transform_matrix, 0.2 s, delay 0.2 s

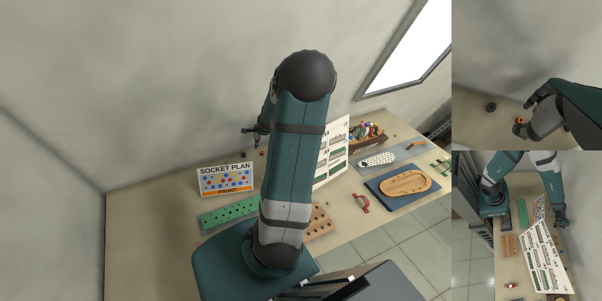R 494 -217 934, -13 7 -99, 87 -47 -15, 20, tips 15 22 124, 15 71 125, 7 43 74. Base. Head -23 52. Camera 9 144 1621, 57 -24 -79, -38 -92 0
matrix: 0.479 0.868 -0.129 0.494 0.878 -0.473 0.072 -0.217 0.002 -0.148 -0.989 0.934; gripper: 0.020; thumb: 0.015 0.022 0.124; index: 0.015 0.071 0.125; middle: 0.007 0.043 0.074
base: 0.000 0.000 0.000
head: -0.395 0.907

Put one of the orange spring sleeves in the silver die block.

matrix: 0.549 0.827 -0.122 0.506 0.836 -0.544 0.075 -0.276 -0.004 -0.144 -0.990 0.877; index: 0.015 0.072 0.125; middle: 0.007 0.044 0.074
head: -0.393 0.908
